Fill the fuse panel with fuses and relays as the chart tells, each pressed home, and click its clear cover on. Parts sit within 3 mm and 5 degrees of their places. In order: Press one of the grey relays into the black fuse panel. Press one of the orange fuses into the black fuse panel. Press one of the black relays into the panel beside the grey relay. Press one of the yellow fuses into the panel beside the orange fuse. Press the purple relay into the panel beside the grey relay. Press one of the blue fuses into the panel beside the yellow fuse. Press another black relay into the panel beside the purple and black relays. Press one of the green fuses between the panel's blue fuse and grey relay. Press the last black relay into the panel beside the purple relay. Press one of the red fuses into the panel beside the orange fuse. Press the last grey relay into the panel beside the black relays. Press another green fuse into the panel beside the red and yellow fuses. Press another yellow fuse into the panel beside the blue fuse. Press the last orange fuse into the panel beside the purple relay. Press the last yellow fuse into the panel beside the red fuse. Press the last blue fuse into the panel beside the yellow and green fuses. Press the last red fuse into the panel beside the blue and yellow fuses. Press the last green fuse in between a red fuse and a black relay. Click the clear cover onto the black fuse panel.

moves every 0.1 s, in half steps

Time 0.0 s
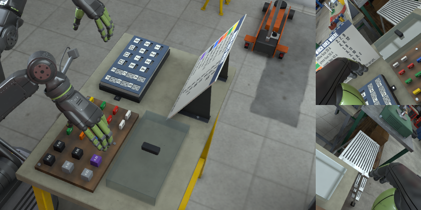C547 R469714421500600500591500459096t515488623i521606624m504606625r487607622l472604602e387703402 L458716529500600500409500541096t515512623i521394624m504394625r487393622l472396602e401689604

R496498499 L496498499
Lm500502500
Li498500500m500519499r500511501l500502501
Li496500500m500544485r500542494l502524507
Li495500500m501556462r502564467l506554496
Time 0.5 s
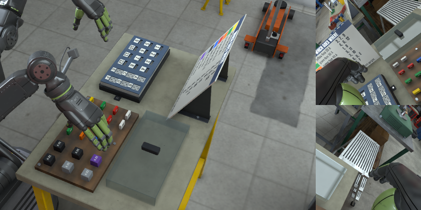C547 R469714421500600500591500459096t515488623i521606624m504606625r487607622l472604602e387703402 L458716529500600500409500541086t515512623i518395624m504427618r487421620l473410608e401689604

Lm502542456r503552448l507562468
Li498500500m502519468r502525456l504539454
Ll502512462
Lm501501494r500500495
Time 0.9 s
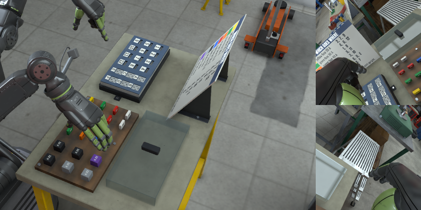C547 R469714421500600500591500459096t515488623i521606624m504606625r487607622l472604602e387703401 L458716529500600500409500541071t515512623i516395624m506457579r490461571l478461563e401689604

Lm500500495r500499495l501499494
B496500496
Ll500500499 B488500487
B482499481
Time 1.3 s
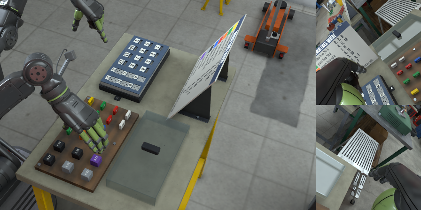C547 R465714419499600500590500456096t515488623i521606624m504606625r487607622l472604602e384703402 L456716528500600500410500543072t515512623i516395624m506457574r490460567l479461559e401689604

B486499485
hold
hold
hold
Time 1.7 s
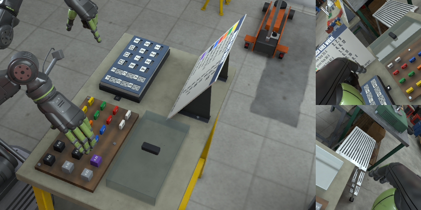C547 R460714418500600500589500455096t515488623i521606624m504606625r487607622l472604602e377703402 L453716527500600500411500545072t515512623i516395624m506457574r490460567l479461560e400689604

hold
hold
hold
hold
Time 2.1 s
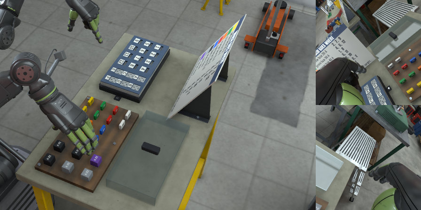C547 R460714418500600500589500455096t515488623i521606624m504606625r487607622l472604602e378703402 L453716527500600500411500545072t515512623i516395624m506457574r490460567l479461560e400689604

hold
L501498498
L498498499
R491498485 L496498499
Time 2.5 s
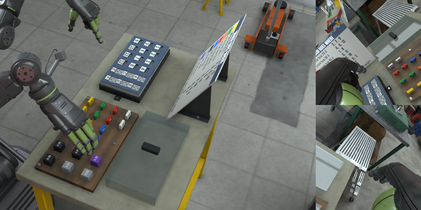C547 R460714418500600500589500455096t515488623i521606624m504606625r487607622l472604602e378703402 L454716527500600500411500545072t515512623i516395624m506457574r490460567l479461560e400689604

R483498467
R475496445
R469498432
R466498419
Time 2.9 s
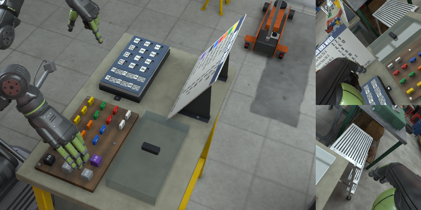C547 R455714405500600500589500455096t515488623i521606624m504606625r487607622l472604602e373705396 L453716526500600500411500545072t515512623i516395624m506457574r490460567l479461560e400689604

R462498412
R459496408
R458496406
R463498416
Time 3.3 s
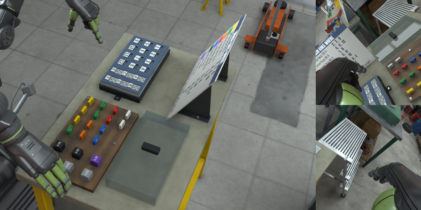C547 R446714385500600500589500455096t515488623i521606624m504606625r487607622l472604602e364707387 L453716526500600500411500545072t515512623i516395624m506457574r490460567l479461560e400689604

R469498432
R479498451
R484498465
R491498479
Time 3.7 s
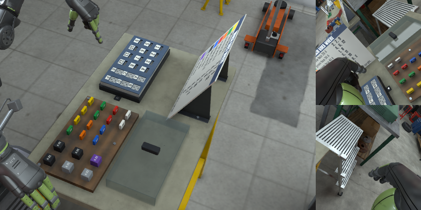C547 R442714375500600500589500455096t515488623i521606624m504606625r487607622l472604602e359709384 L453716526500600500411500545072t515512623i516395624m506457574r490460567l479461560e400689604

R495498491
hold
hold
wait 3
R497496501
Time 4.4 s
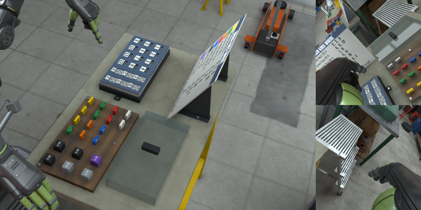C547 R442714374500600500589500455096t515488623i521606624m504606625r487607622l472604602e359709384 L453716526500600500411500545072t515512623i516395624m506457574r490460567l479461560e400689604

hold
hold
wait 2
L500498506500498500500
L503500514498496499500
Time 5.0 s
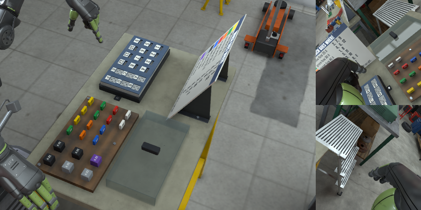C547 R442713374500600500589500455096t515488623i521606624m504606625r487607622l472604602e359709384 L454716527500600500410500544072t515512623i516395624m506457574r490460567l479461560e400690604

L507502525496494499500
L510504534496490499500
L511506541497488497500
L514512546494486498500
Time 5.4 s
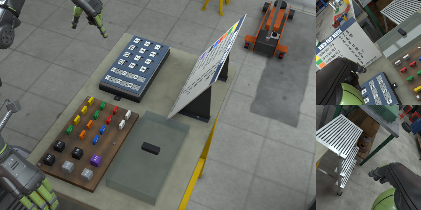C547 R442713374500600500589500455096t515488623i521606624m504606625r487607622l472604602e359709384 L456717535502600496407503537072t515512623i516395624m506457574r490460567l479461560e400695609

L517516550493484497500e493542529
L518520551494484498500
L517524548494484500500
L519532544492484499500
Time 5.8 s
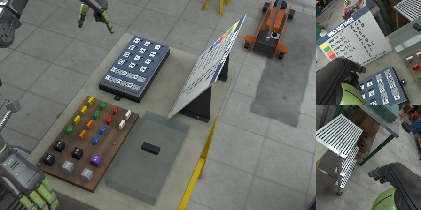C547 R442713374500600500589500455096t515488623i521606624m504606625r487607622l472604602e358709384 L461723546504599491403506525072t515512623i516395624m506457574r490460567l479461560e399706615

L519538538492486499500e515574521
L519542527492488499500e520576515
L521542513492490499500e527576507
L520540497493492497500e538574496
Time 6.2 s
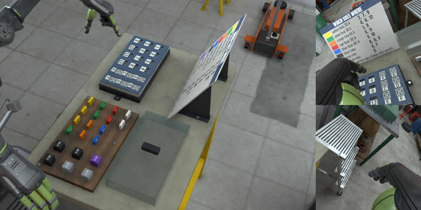C547 R442713374500600500589500455096t515488623i521606624m504606625r487607622l472604602e359709384 L466732551506598484402508516072t515512623i516395624m506457574r490460567l479461560e404724619

L521538480495494496500e546572486
L521534463495496496500e555568475
L520530445493500495500e568566460
L521526422489504500500e573556447
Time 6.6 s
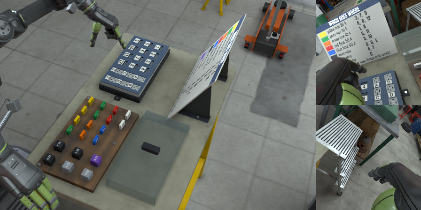C547 R442714374500600500589500455096t515488623i521606624m504606625r487607622l472604602e358708383 L471740541509597478402512514072t515512623i516395624m506457574r490460567l479461560e417740613

L520528398483508510500e579546433
L517528382481512520500e580534420
L509526370484514524500e576522412
L499520364489514522500e570510405
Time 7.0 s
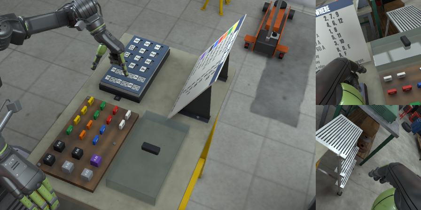C547 R442714374500600500589500455096t515488623i521606624m504606625r487607622l472604602e359709384 L474746513491594466402499522072t515512623i516395624m506457574r490460567l479461560e434748596

L485514360494514519500e564498399
L474510360498516514500e556486393
L467508364503514508500e546476396
L459504371507512505500e537466398
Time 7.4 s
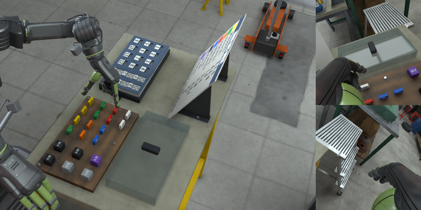C547 R442714374500600500589500455096t515488623i521606624m504606625r487607622l472604602e358709383 L468749483478593469406489533072t515512623i516395624m506457574r490460567l479461560e447745572

L453502380510512502500e528460393
L451502392514510497500e520456398
L451504403516508493500e508452404
L455504415515506491500e500450414
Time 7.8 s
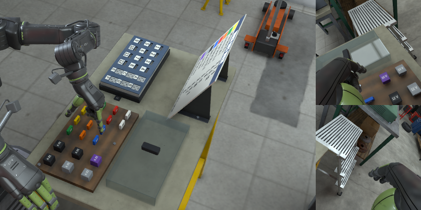C547 R442713374500600500589500455096t515488623i521606624m504606625r487607622l472604602e358708383 L458750459479596482409487538072t515512623i516395624m506457574r490460567l479461560e452735550

L458504427513504488500e494454420
L461502437514502486500e488452428
L463502446512502486500e485454436
L470502458510502485500e483462446
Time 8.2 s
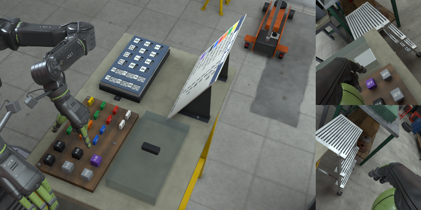C547 R442713374500600500589500455096t515488623i521606624m504606625r487607622l472604602e358709384 L450751446488599493408492539072t515512623i516395624m506457574r490460567l479461560e449724533

L476502464510500487500e482464454
L481502471507498488500e482470458
L485498479505500487500e485478468
L488498487504500491500e488484476
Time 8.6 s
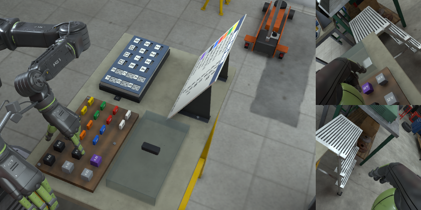C547 R442714374500600500589500455096t515488623i521606624m504606625r487607622l472604602e358709384 L447752440498600499408499538072t515512623i516395624m506457574r490460567l479461560e446717524

L492498493502500494500e491488484
L497500497501500496500
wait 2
L499496504
hold
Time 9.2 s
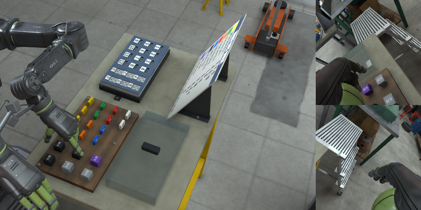C547 R442714374500600500589500455096t515488623i521606624m504606625r487607622l472604602e358709384 L447752439500600500407500538072t515512623i516395624m506457574r490460567l479461560e444715522

hold
hold
L499496504
hold
L499496504
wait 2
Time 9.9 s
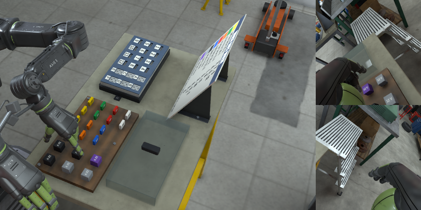C547 R442714374500600500589500455096t515488623i521606624m504606625r487607622l472604602e358709383 L446752439500600500407500538072t515512623i516395624m506457574r490460567l479461560e444715522

L499512504t500495501i500505501
L499528504t500488501i500511501
L499542504t500488501i500513501
L499552502t500487500i500513500
